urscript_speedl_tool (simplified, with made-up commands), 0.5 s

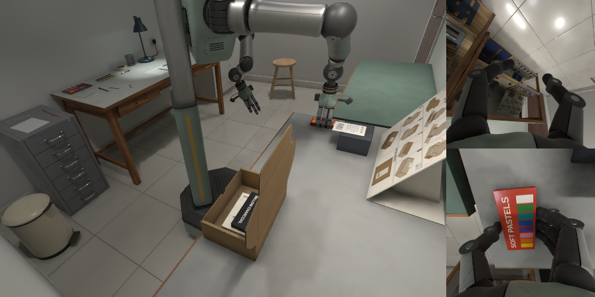R 425 588 991, 1 100 1, -44 1 -90, 55, tips 0 -40 145, 23 33 147, 0 33 147, -23 33 147. L 122 653 1330, 40 91 9, -22 0 97, 99, tips 0 49 145, 23 -19 146, 0 -69 146, -23 -47 147. Base. Camera 1388, -5 58 81, 100 9 0

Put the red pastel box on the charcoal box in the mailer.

right: speedl(in_tool([0.000, -0.002, -0.073, 0.00, 0.00, 0.00]), a=5)
right: rq_move(177)
right: set_thumb([0.000, 0.017, -0.002])
right: set_index([0.000, -0.011, -0.001])
right: set_middle([0.000, -0.011, -0.003])
right: set_ring([0.000, -0.011, -0.001])
left: speedl(in_tool([0.000, 0.000, 0.000, 0.00, 0.00, 0.00]), a=5)
left: rq_move(54)
left: set_thumb([0.000, 0.000, 0.000])
left: set_index([0.000, 0.000, 0.000])
left: set_middle([0.000, 0.000, 0.000])
left: set_ring([0.000, 0.000, 0.000])
set_base([0.000, 0.000, 0.000])
